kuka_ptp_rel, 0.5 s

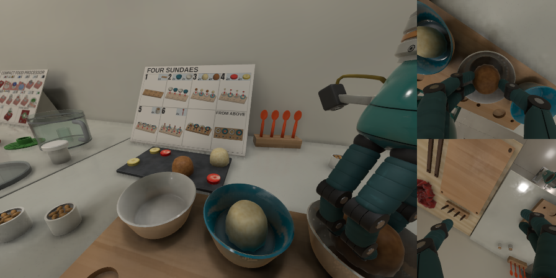R joints 62 135 -38 114 -62 89 70, 271 -503 346, 20 -17 -97, -47 85 -25, 112, tips 0 -65 145, 12 64 147, -12 63 147. L joints 104 19 -84 95 -83 77 35, 342 -103 87, -1 -1 -100, 50 -87 1, 37, tips 0 27 145, 12 -27 147, -12 -26 146. Torso joints 487. Base. Head 16 22. Camera 198 25 221, 89 25 -37, 27 -96 0

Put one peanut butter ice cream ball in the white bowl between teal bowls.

R: GRIP(112.7)
L: PTP_REL {A1 -1.28, A2 -0.66, A3 -1.20, A4 -0.32, A5 -1.44, A6 -1.14, A7 0.10}
L: GRIP(21.8)
L: SET_index({index_x 0.0, index_y 1.7, index_z 0.1})
